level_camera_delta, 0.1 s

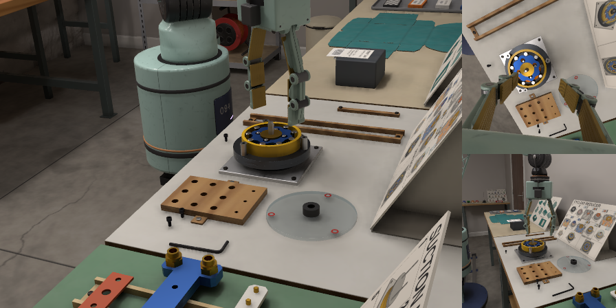R 60 450 1140, 0 100 0, 57 0 -82, 106. Base. Camera 1413, -3 43 90, 100 6 0

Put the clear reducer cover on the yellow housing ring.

R514493446500502500460 B500500500
